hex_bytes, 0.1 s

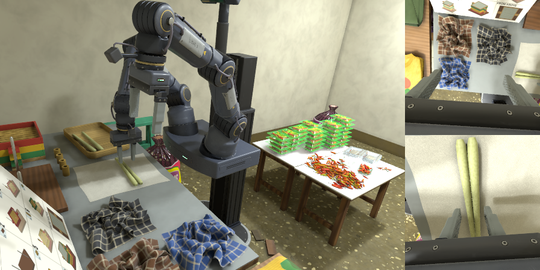R -261 549 1004, 0 100 0, -83 0 -56, 40. L -119 239 632, -8 99 -6, -59 0 80, 110. Base. Camera 1390, 3 39 92, 100 -7 0

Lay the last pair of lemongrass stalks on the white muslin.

7E980D7FC806805839A36800800800800800800000800800800
